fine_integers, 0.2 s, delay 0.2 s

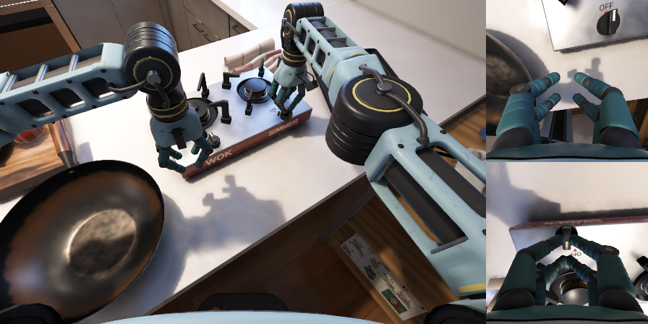R 634 -118 88, -3 3 -100, -49 87 4, 5, tips 19 -11 130, 19 10 130, -19 4 131, -19 -5 130. L 400 117 145, 0 0 -100, 35 -94 0, 19, tips 19 18 131, 19 -18 131, -19 -18 131, -19 17 131. Base. Head 0 55. Camera 127 0 526, 57 0 -82, 0 -100 0
63408,-11836,8785,7840,-30156,-601,464,1882,-1056,12991,1857,1028,13007,-1857,379,13057,-1857,-520,13042,40032,11685,14488,30883,5604,62,1939,1889,1796,13118,1857,-1762,13139,-1857,-1777,13103,-1857,1741,13086,0,0,0,12,9602

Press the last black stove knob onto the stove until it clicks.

63214,-11788,8461,7840,-30139,-555,0,1804,1636,11420,1757,-3267,9111,-1857,-3723,9125,-1857,3584,9207,40045,11723,14534,30871,5603,68,1897,1888,1791,13121,1857,-1752,13144,-1857,-1749,13140,-1857,1732,13077,-5,-19,-1,18,9599
